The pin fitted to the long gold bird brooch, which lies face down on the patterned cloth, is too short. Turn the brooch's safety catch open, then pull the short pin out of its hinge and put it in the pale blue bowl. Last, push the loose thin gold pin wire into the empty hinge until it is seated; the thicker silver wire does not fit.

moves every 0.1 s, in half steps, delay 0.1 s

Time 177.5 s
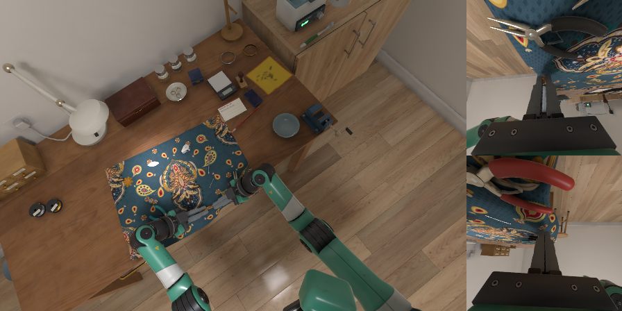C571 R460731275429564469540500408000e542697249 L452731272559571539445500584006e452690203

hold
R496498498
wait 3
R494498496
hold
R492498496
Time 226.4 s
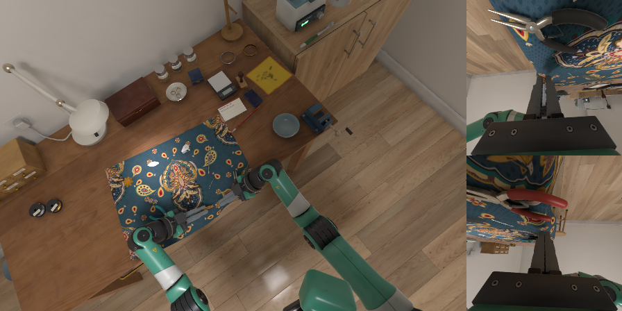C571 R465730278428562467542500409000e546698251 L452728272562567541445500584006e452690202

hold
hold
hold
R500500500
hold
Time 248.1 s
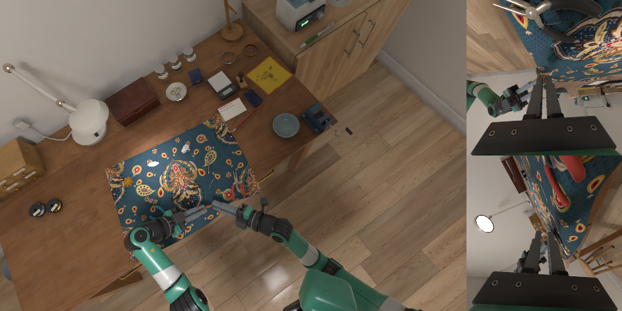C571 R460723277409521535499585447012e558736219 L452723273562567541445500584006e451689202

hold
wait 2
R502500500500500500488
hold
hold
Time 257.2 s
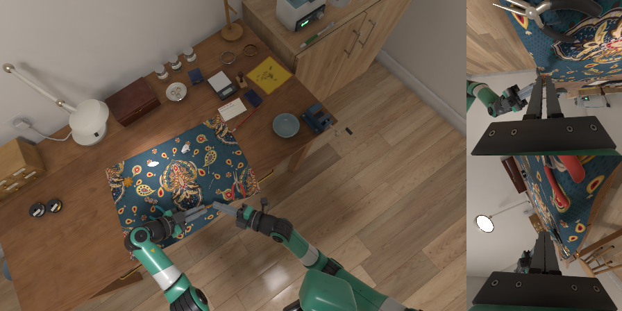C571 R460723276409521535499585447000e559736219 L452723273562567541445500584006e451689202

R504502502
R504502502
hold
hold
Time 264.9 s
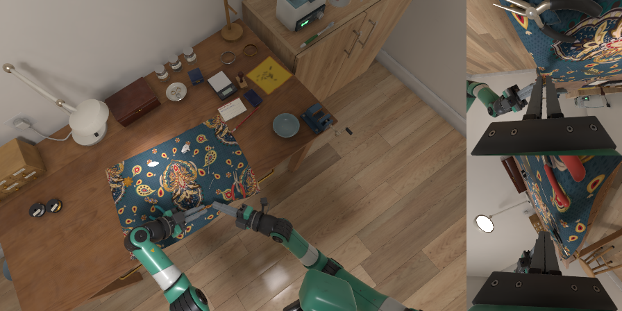C571 R460723276409521535499585447000e558736219 L452723273562567541445500584006e451689202

R506502502
R504502502
hold
hold
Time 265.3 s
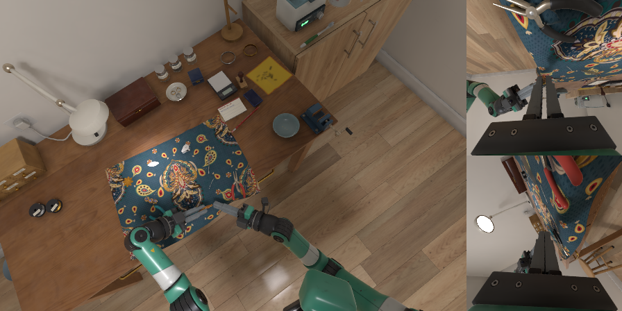C571 R461724277409521535499585447000e559736219 L452723273562567541445500584006e451689202

hold
hold
R502500500
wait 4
R502500500
R504498498
R508498496
R516496493
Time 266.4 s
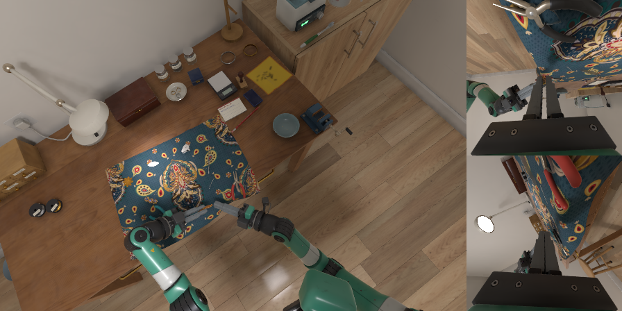C571 R461724277409521535499585447000e559736219 L452723273562567541445500584006e451689202

R525494490
R537492488
R547490485
R551492485
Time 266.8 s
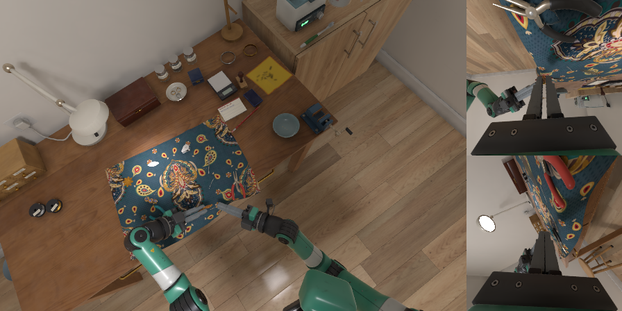C571 R465723275409521536499585447000e561738218 L452723273562567541445500584006e451689202

R549492487
R538494492
hold
R496500502
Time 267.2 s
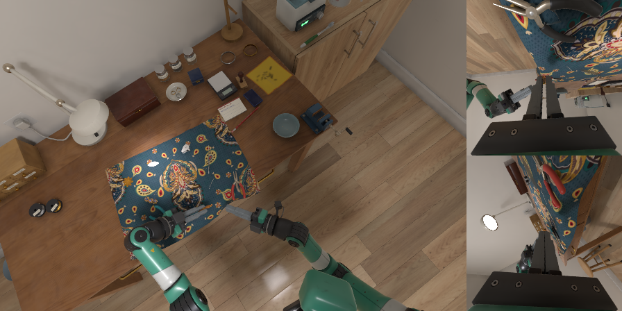C571 R472722273409521536499585447000e566740216 L452723273562567541445500584006e451689202

R474504508
R459506510
R451508513
R455508513
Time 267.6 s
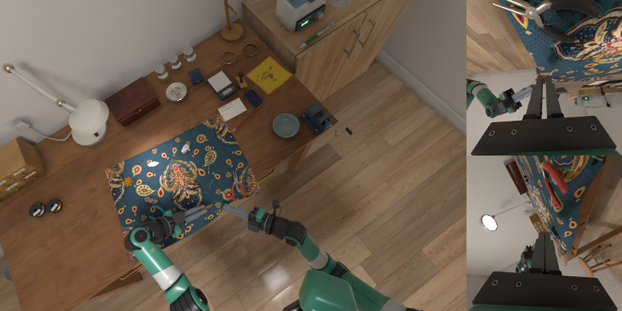C571 R469722274409521535499585447000e565739216 L452723273562567541445500584006e451689202

R461506510
R473506510
R480504507
R486504505
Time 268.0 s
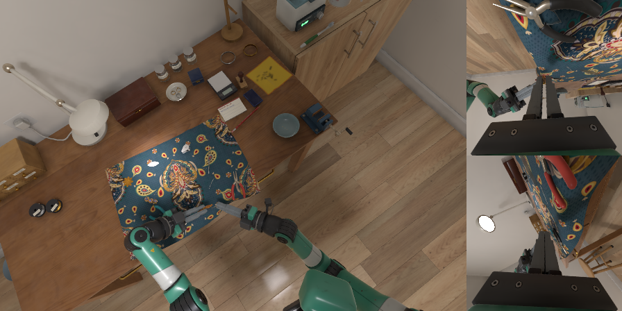C571 R463723276409521535499585447000e561737218 L452723273562567541445500584006e451689202

hold
R494502502
hold
hold
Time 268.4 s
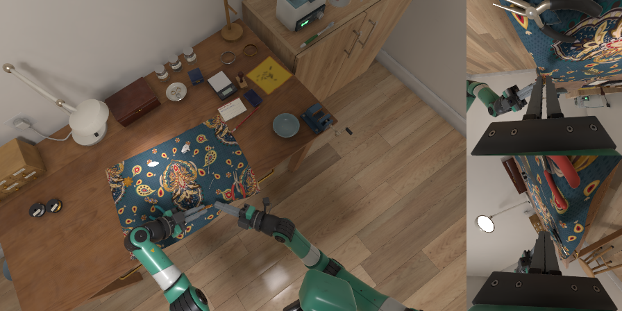C571 R462724277409521535499585447000e560737219 L452723273562567541445500584006e451689202

R500500500
hold
hold
hold
hold
hold
R498498500
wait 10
R498502500
hold
hold
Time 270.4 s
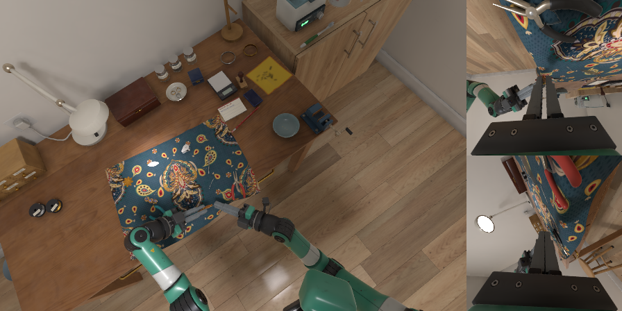C571 R461723277409521535499585447000e559736219 L452723273562567541445500584006e451689202

R500500500
hold
hold
R500500500
R498500500
R496500500
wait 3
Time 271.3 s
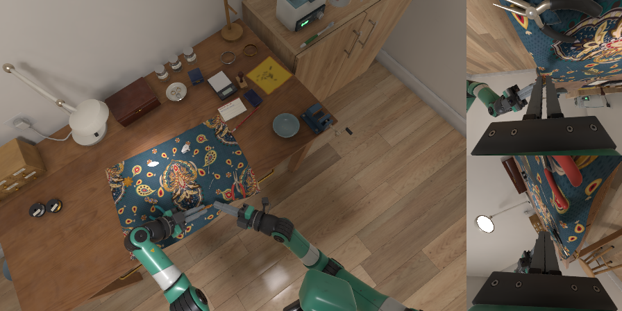C571 R461724277409521535499585447000e559736219 L452723273562567541445500584006e451689202

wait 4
R498500500
hold
hold
R498500498
R498500498
hold
hold
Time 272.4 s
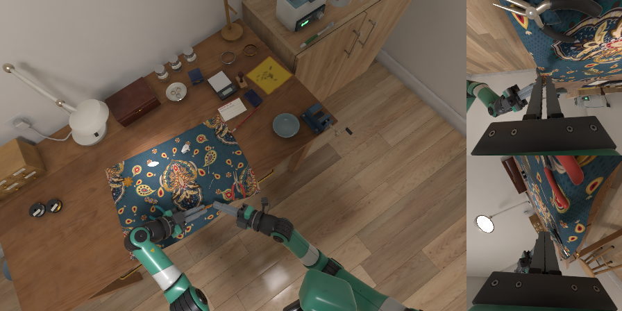C571 R460724277409521536499585447000e559736219 L452723273562567541445500584006e451689202

hold
R498500500
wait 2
R498500498
hold
R498500498
hold
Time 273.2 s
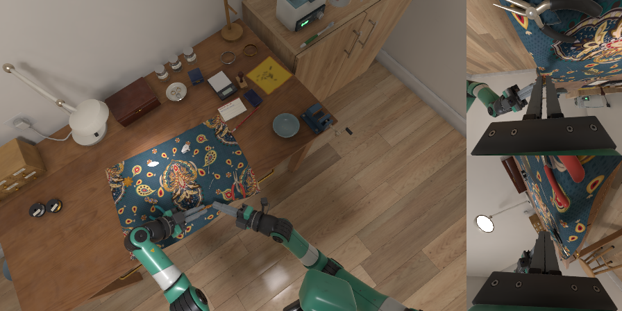C571 R460723276409521536499585447000e559736219 L452723273562567541445500584006e451689202

R498498498
hold
R496498498
hold
R498500500
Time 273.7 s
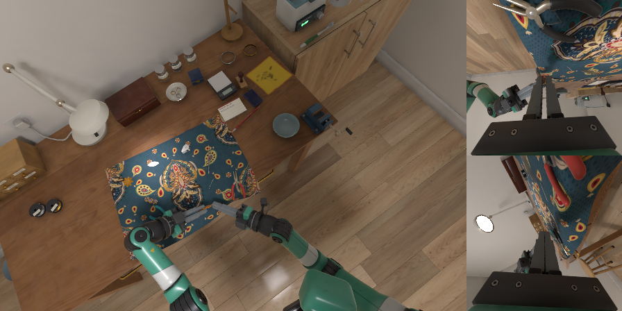C571 R459723276409521536499585447000e558736219 L452723273562567541445500584006e451689202

hold
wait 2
R500500500500500500512
hold
hold
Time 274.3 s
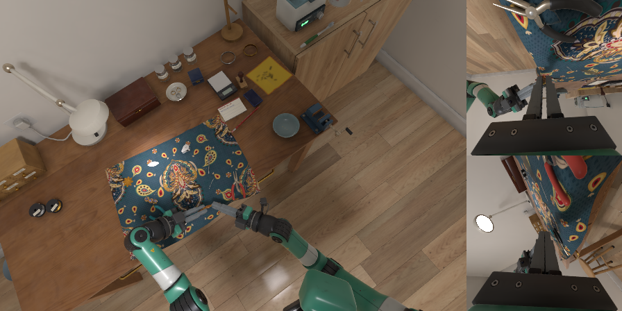C571 R459723276409521535499585447002e558736219 L452723273562567541445500584006e451689202

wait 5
R502500500
R504502502
R506502504
R506502504
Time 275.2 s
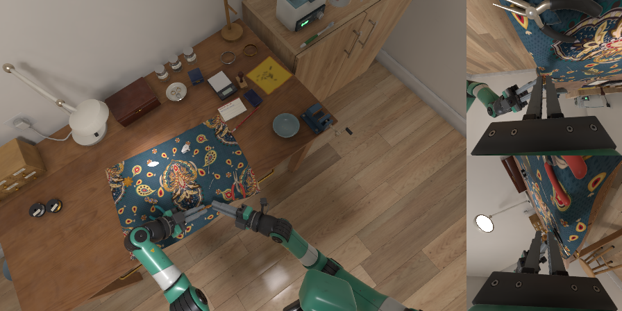C571 R459723276409521535499585447012e558736219 L452723273562567541445500584006e451689202

R506502504
hold
hold
hold
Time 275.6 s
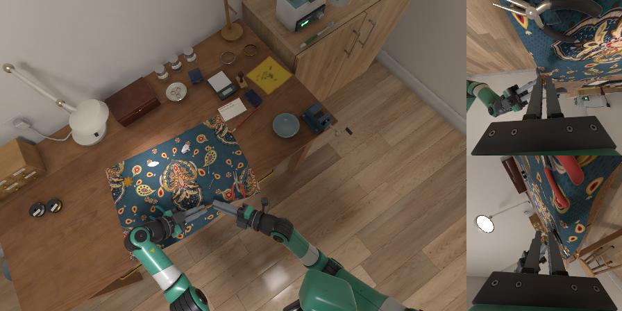C571 R460724277409521535499585447012e559736219 L452723273562567541445500584006e451689202

hold
hold
R502500500
R504500502
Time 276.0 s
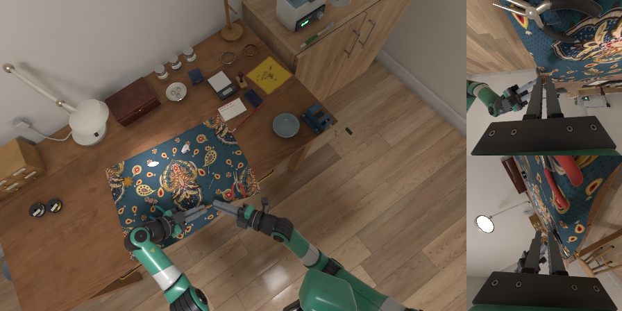C571 R460724277409521535499585447012e559736219 L452723273562567541445500584006e451689202

hold
hold
hold
R500500500500500500488
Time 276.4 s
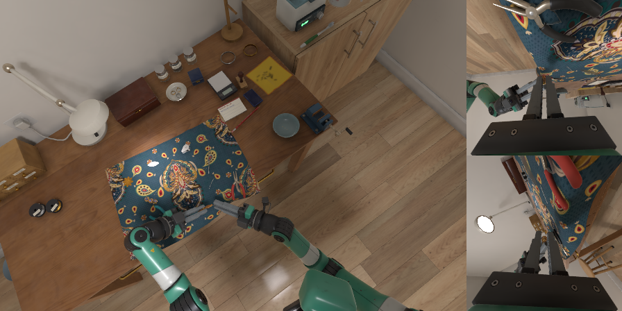C571 R461724277409521535499585447012e559736219 L452723273562567541445500584006e451689202

hold
hold
hold
hold
hold
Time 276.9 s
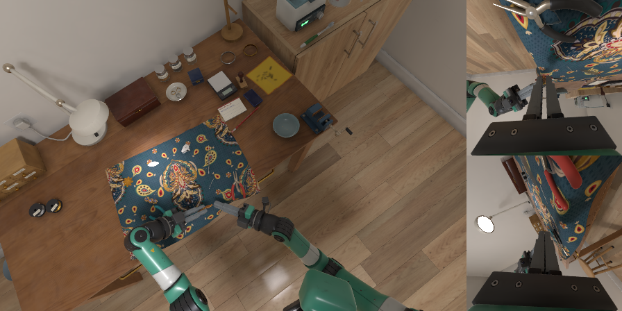C571 R461724277409521535499585447000e559736219 L452723273562567541445500584006e451689202

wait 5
R502500500
hold
R504502502
hold
hold
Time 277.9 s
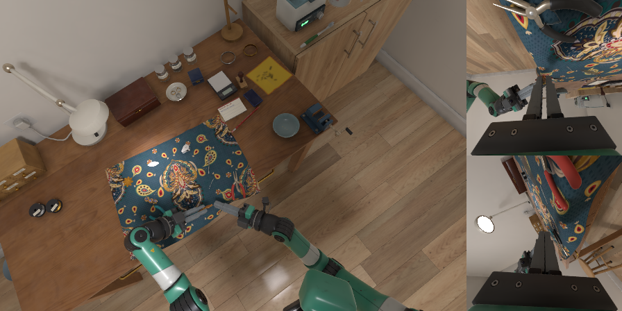C571 R461724277409521535499585447000e559736219 L452723273562567541445500584006e451689202

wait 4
R502500500
R504498498
hold
R506498496498500498500
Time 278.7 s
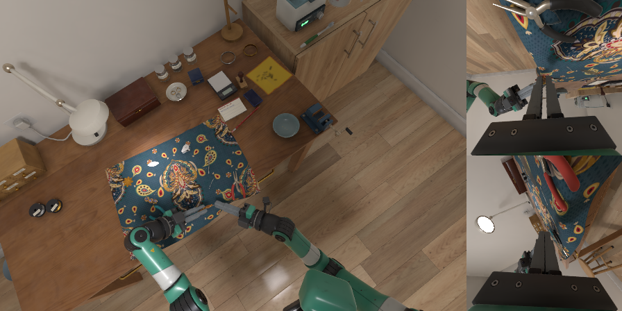C571 R462724277409521535499585447000e560737219 L452723273562567541445500584006e451689202

R506498496492498494500 L500500502504502502500
R506498496483494491500 L498500502508502506500
R504498498475492487500 L498500504514504507500
R502498498469490486500 L498500504517504509500
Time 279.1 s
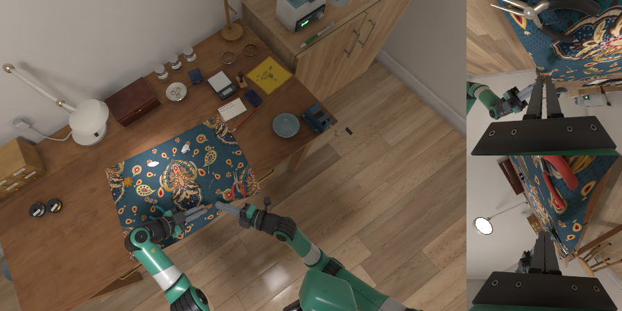C571 R463724276409525533502582443000e559736220 L452723273561567542446497584006e451689202

R500500500465490484500 L498500504519506509500
R498502500463490482500 L498498504521506509500
R498502500461488482500 L498498504523506509500
R498502502459488480500 L498498504523506511500
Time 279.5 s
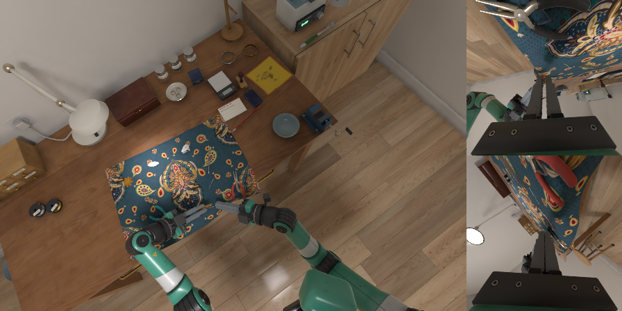C571 R463724276410538522512570429000e556732226 L452723273559566547448486585006e452694201

R500502502459488480500 L498500504523508511500
R498500502459488478500 L498500504523508511500
R498500502459488480500 L496500504523508511500
R498500502457486481500 L496498504523506511500
